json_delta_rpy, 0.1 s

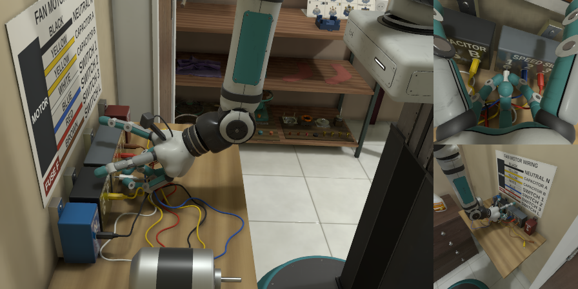R 634 175 48, 84 0 -55, -34 -78 -53, 85, tips 0 -119 127, 112 -36 129, 7 9 144, 12 -17 93, -12 -3 145. Base. Camera 492 847 556, -4 -85 -53, -100 1 7

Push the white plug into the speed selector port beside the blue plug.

{"arm": {"position": {"x": -1.9, "y": 0.3, "z": 0.4}, "rotation": {"roll": 0.3, "pitch": -0.1, "yaw": 0.0}, "grip": 0.51}}
